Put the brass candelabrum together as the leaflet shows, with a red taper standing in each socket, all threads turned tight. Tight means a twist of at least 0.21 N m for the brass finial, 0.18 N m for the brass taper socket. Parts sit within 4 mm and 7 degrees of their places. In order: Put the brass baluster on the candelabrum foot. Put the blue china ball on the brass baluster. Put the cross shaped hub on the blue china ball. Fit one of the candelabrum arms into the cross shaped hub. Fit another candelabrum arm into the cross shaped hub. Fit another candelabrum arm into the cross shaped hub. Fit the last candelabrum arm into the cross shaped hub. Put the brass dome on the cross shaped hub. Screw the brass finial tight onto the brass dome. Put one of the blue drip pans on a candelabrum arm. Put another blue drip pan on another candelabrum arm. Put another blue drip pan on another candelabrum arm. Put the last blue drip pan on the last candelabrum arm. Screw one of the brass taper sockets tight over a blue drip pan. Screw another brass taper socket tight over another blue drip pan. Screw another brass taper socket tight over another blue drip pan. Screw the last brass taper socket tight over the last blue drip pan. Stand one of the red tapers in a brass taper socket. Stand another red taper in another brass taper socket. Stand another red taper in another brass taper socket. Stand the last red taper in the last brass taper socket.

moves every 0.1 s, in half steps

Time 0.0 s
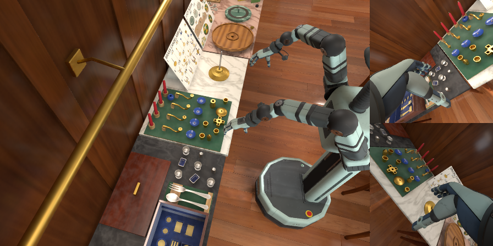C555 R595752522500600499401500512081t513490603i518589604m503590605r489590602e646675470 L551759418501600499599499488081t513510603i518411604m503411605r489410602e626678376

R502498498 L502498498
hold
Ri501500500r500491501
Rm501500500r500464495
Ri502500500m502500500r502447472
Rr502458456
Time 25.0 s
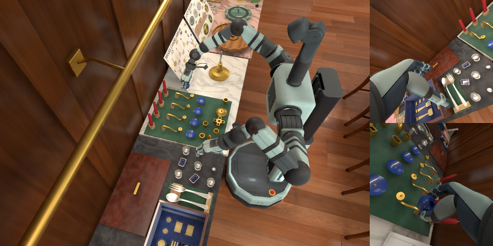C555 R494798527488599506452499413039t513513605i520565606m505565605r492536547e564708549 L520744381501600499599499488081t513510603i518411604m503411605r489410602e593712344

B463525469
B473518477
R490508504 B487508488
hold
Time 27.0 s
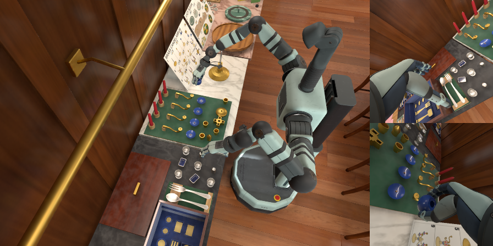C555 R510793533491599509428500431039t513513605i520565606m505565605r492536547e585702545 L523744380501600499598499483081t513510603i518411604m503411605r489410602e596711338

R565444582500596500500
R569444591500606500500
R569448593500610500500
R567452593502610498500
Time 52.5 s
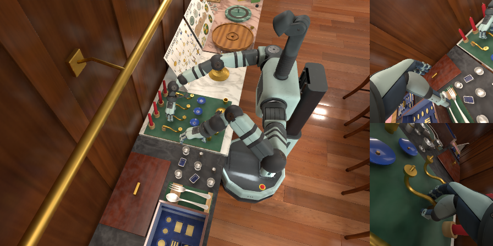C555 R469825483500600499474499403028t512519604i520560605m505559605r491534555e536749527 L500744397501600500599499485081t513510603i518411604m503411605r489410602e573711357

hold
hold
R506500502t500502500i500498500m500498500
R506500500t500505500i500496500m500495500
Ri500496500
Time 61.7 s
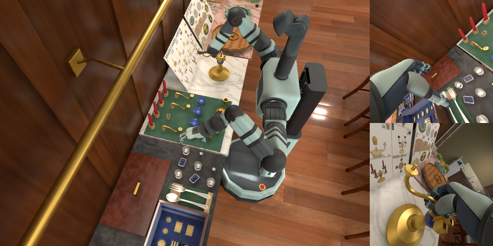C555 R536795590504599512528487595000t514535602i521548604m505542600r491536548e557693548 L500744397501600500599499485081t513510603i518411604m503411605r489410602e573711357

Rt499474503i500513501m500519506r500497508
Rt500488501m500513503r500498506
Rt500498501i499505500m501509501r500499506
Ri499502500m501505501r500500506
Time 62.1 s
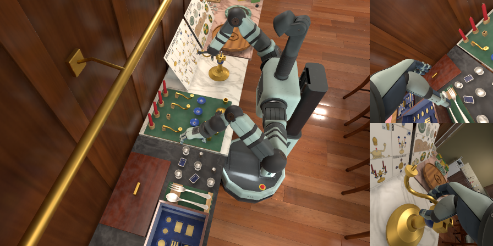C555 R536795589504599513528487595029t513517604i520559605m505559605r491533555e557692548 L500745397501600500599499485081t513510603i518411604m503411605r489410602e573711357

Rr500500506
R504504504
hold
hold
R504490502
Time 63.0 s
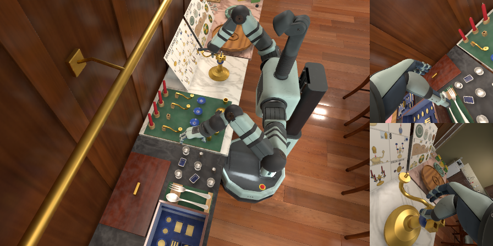C555 R535787588503599513526487596029t513519605i520559605m505560605r491534558e562687545 L500744397501600499599499485081t513510603i518411604m503411605r489410602e573711357

R460480440498436500500
R443500422498414500500
R433516411496400498500
R429524407494394498500e506498514
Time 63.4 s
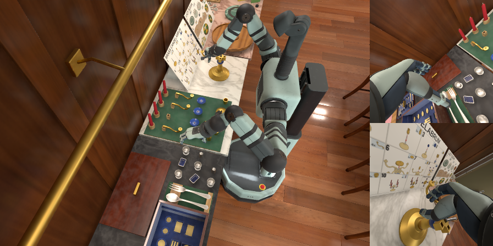C555 R524786571497599510467490594029t513519605i520559605m505560605r491533556e566682540 L500744397501600500599499485081t513510603i518411604m503411605r489410602e573711357

R429528409494394498500e504508540
R431532411496394498500
R429534409496392498500
R429536409496392498500
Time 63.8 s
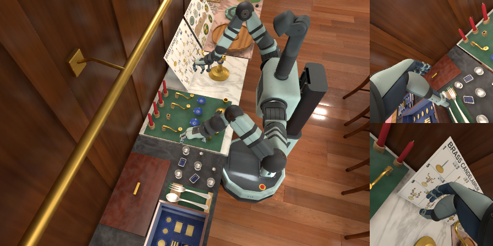C555 R508793550495600503409494541029t513519605i520559605m505560605r491533556e565685550 L500744397501600500599499485081t513510603i518411604m503411605r489410602e573711357

R427536411498394496500
R427538411498394496500
R427538411498394496500
R429540411500394498500
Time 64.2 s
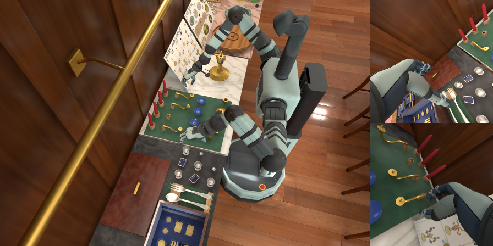C555 R493802529498600498407497464029t513519605i520559605m505560605r491533556e557698557 L500744397501600500599499485081t513510603i518411604m503411605r489410602e573711357

R431542413500396498500
R437542418502404498500
R445540428502414498500
R460532444500436498500
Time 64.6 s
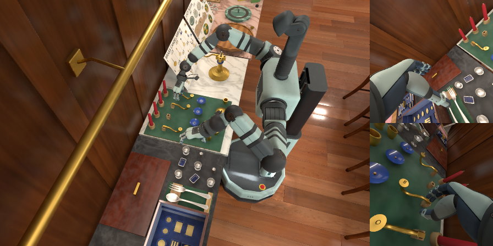C555 R479811511501600499455500411029t513519605i520559605m505560605r491533556e542719547 L500745397501600500599499485081t513510603i518411604m503411605r489410602e573711357

R476526466500458500500
R490514484500478502500
hold
hold
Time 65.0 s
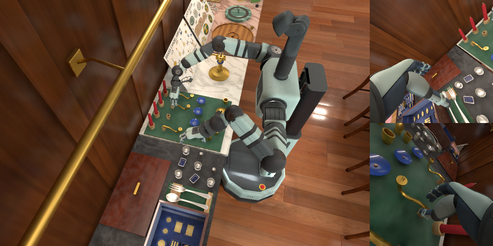C555 R475814505501600499474500403029t513519605i520559605m505560605r491533556e538730543 L500744397501600500599499485081t513510603i518411604m503411605r489410602e573711357

hold
R502524500500500500500
R500548498
R502550500
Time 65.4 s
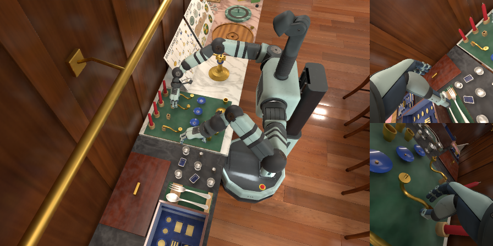C555 R475820505501600499474500403029t513519605i520559605m505560605r491533556e538734542 L500744397501600500599499485081t513510603i518411604m503411605r489410602e573711357

R502536502
R504518502
hold
hold
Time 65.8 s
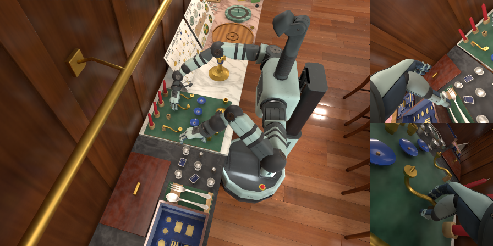C555 R475825505501600499474499403029t513519605i520559605m505560605r491533556e537738542 L500744397501600500599499485081t513510603i518411604m503411605r489410602e573711357

hold
hold
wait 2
R502496502
hold
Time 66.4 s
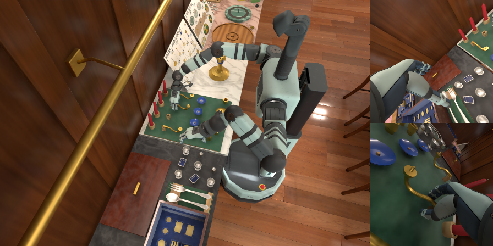C555 R475825505501600499474500403029t513519605i520559605m505560605r491533556e537738542 L500744397501600500599499485081t513510603i518411604m503411605r489410602e573711357

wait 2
R504500502t500504500i500497500m500496500
R504502500500500502500t500505500i500496500m500495500
R504502500t500505500i500496500m500495500
Rt500505500i500496500m500495500
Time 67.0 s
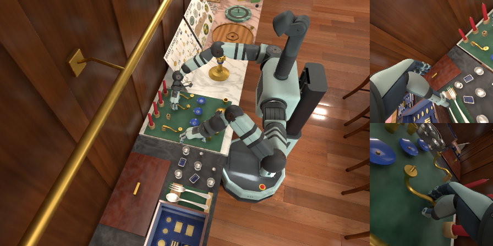C555 R475825505500600499474499403020t513523605i520556605m505555605r491533556e537738542 L500744397501600500599499485081t513510603i518411604m503411605r489410602e573711357

Rt499504500i500496500m500495500
Rt499504500i500495500m500494500
Rt500505500i500495500m500494500
Rt500505500i500495500m500494500
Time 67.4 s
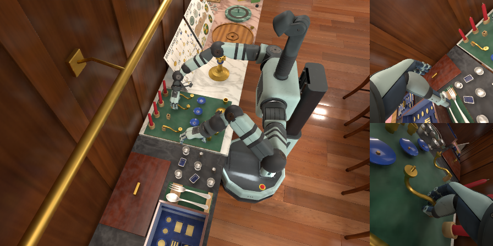C555 R475825505500600499474499403009t512528605i520550605m505548606r491533556e537738542 L500744397501600500599499485081t513510603i518411604m503411605r489410602e573711357

Rt500505500i500495500m500494500
Rt500505500i500495500m500495500
Rt500505500i500495500
Rt500503499i499498499m500497499
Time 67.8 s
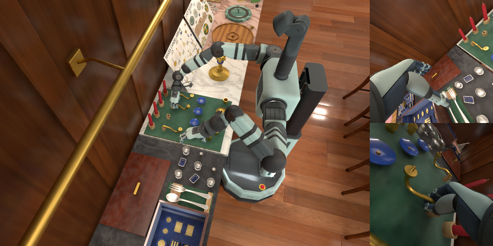C555 R475825505500600499474499403000t513534605i520544606m505543606r491533556e537738542 L500744397501600500599499485081t513510603i518411604m503411605r489410602e573711357

Rt501514494i498493497m499493496r500501498
Rt503526487i497488494m498488492r500500497
Rt502518492i498491497m499490495
Rt501508497i499496499m499495498r500500498
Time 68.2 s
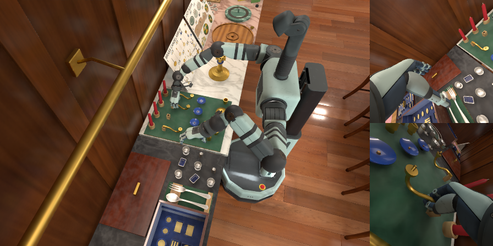C555 R475825505500600499474499403000t513539603i521542605m505540604r491534553e537738542 L500744397501600500599499485081t513510603i518411604m503411605r489410602e573711357

Rt502517492i497492496m499491495r500500498
Rt504527484i495485492m499487491r500500498
Rt504529482i495485492m499486491r500500498
Rt504527483r500500498
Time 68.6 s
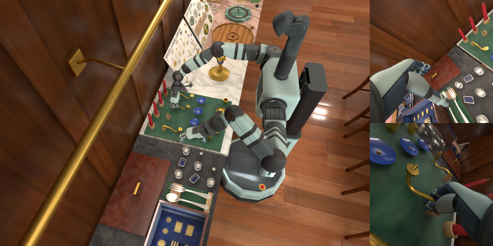C555 R475825505500600499474499403000t513542602i520542605m504533601r491534551e537738542 L500744397501600500599499485081t513510603i518411604m503411605r489410602e573711357

Rt504524485i495485492m499493496r500501498
Ri495484491r500501498
Rr500501498
hold
Rm499495496r500501499
